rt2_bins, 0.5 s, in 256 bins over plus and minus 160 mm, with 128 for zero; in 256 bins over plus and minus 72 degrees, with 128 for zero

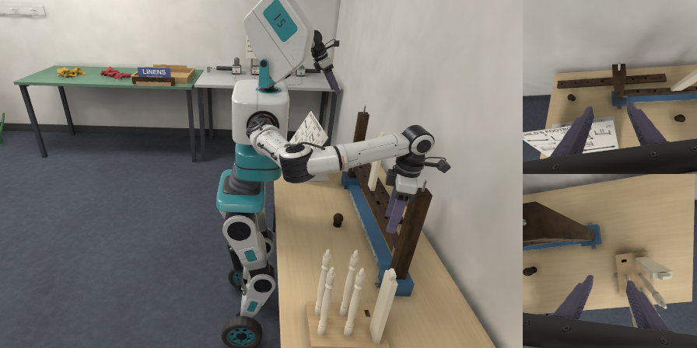R 424 -513 368, -2 5 -100, -27 -96 -4, 65. L 399 323 520, 50 5 -86, 9 -100 0, 65. Base. Camera 36 -1308 958, 1 87 -49, 100 0 3

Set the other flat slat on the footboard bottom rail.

0 113 49 102 125 126 149 125 128 128 128 128 128 128 126 128 128 128
